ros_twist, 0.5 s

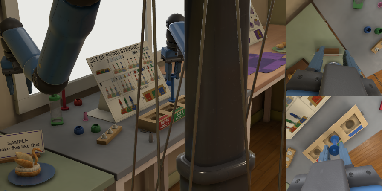R 620 -356 1033, 16 -1 -99, -12 -99 -1, 27. L 659 245 1078, 16 -7 -98, -39 -92 0, 52. Base. Camera -852 582 1554, 83 -45 -33, -49 -87 -3

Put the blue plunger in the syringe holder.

right_twist: {linear: {x: 0.066, y: -0.146, z: -0.029}, angular: {x: 0.01, y: -0.01, z: -0.10}}
right_gripper: {position: 0.000}
left_twist: {linear: {x: 0.000, y: 0.000, z: 0.000}, angular: {x: 0.00, y: 0.00, z: 0.00}}
left_gripper: {position: 0.052}
cmd_vel: {linear: {x: 0.000, y: 0.000}, angular: {z: 0.000}}
